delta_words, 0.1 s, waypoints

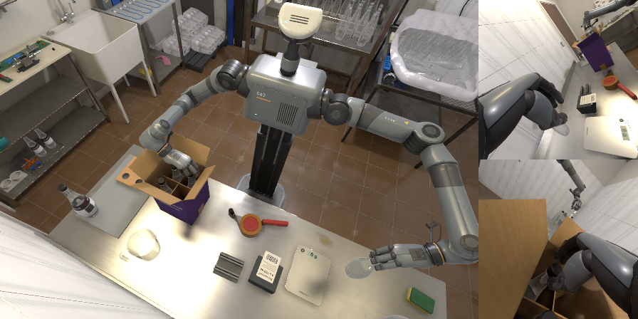R -177 904 543, 24 96 -15, 85 -28 -45, 40, tips 17 18 123, 26 75 124, 6 75 125, -13 40 67. L 501 816 174, -37 93 -2, 93 37 7, 20, tips 17 -28 124, 25 -65 125, 6 -65 125, -14 -66 121. Base. Camera 1195, 4 83 56, 100 -4 0

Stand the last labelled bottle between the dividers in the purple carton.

R up 69 tipaway 0 open 1t500500500i500500500m500500500r500500500 L right 0 cw 1 close 1t500500500i500499501m500500500r500500500 B500500500
